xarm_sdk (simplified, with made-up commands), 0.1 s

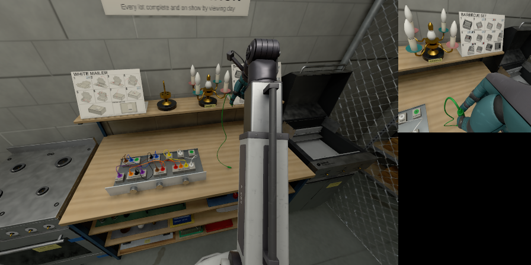R 557 -119 561, 17 40 -90, 67 -72 -19, 0, tips 11 40 123, 16 60 122, 7 33 71, -8 29 64, -17 31 57. Base. Camera 37 151 825, 77 -18 -61, -23 -97 0
arm.set_servo_cartesian([557.2, -119.1, 561.2, -168.2, -22.7, 38.3])
arm.set_gripper_position(0)
arm.move_thumb(10.9, 40.0, 122.6)
arm.move_index(16.0, 60.1, 121.9)
arm.move_middle(6.9, 33.1, 71.1)
arm.move_ring(-7.7, 29.3, 64.1)
arm.move_little(-17.3, 30.7, 57.0)
base.move(0.0, 0.0, 0.0)

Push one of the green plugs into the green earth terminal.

arm.set_servo_cartesian([550.9, -72.5, 540.3, -168.5, -21.7, 33.5])
arm.move_thumb(14.8, 57.7, 115.4)
arm.move_index(17.9, 45.8, 118.1)
arm.move_middle(7.0, 32.3, 69.9)
arm.move_ring(-7.9, 29.4, 63.2)
arm.move_little(-16.5, 30.8, 57.1)
base.move(0.0, -0.1, 0.0)
